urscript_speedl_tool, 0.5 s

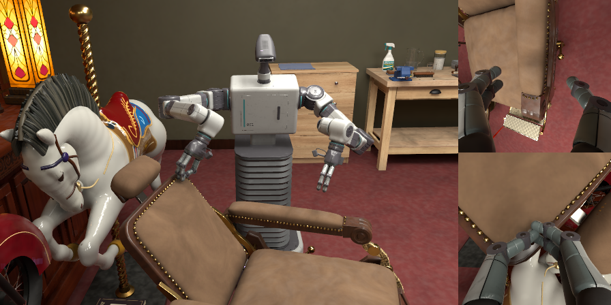R -194 640 1346, -49 78 -39, -53 -62 -58, 0, tips 0 -2 142, 12 3 146, -12 3 147. L 353 723 1397, -31 90 -30, 31 40 86, 101, tips 0 60 146, 12 -59 147, -12 -59 147. Camera 1648, -1 38 93, 100 3 0

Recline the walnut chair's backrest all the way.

speedl(in_tool([-0.021, -0.006, 0.027, 0.00, 0.00, 0.00]), a=5) # right
rq_move(255) # right
set_thumb([0.000, -0.008, 0.003]) # right
set_index([0.000, 0.004, 0.003]) # right
set_middle([0.000, 0.004, 0.003]) # right
speedl(in_tool([-0.002, 0.001, 0.000, 0.00, 0.00, 0.00]), a=5) # left
rq_move(50) # left
set_thumb([0.000, 0.000, 0.000]) # left
set_index([0.000, 0.000, 0.000]) # left
set_middle([0.000, 0.000, 0.000]) # left
